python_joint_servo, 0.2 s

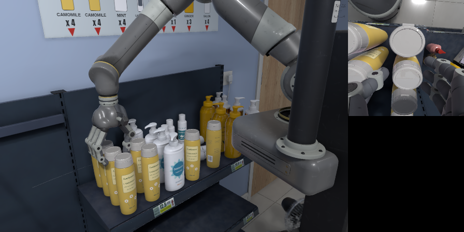R joints -32 43 26 97 -37 52 -51, 419 456 205, -1 3 -100, -27 96 3, 71, tips 0 -48 176, 30 45 178, 0 47 178, -30 45 178. Torso joints 892. Base. Camera -368 568 601, 86 -38 -33, -41 -91 -3
arm.servo_j([-0.555, 0.751, 0.452, 1.691, -0.639, 0.907, -0.896])
arm.gripper.move(0.071)
arm.move_thumb(0.000, -0.048, 0.176)
arm.move_index(0.030, 0.045, 0.178)
arm.move_middle(0.000, 0.047, 0.178)
arm.move_ring(-0.030, 0.045, 0.178)
torso.move(0.892)
base.move(0.000, 0.000, 0.000)

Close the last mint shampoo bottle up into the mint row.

arm.servo_j([-0.553, 0.745, 0.455, 1.692, -0.638, 0.914, -0.902])
arm.gripper.move(0.070)
arm.move_index(0.030, 0.046, 0.178)
arm.move_middle(0.000, 0.046, 0.178)
arm.move_ring(-0.030, 0.046, 0.178)
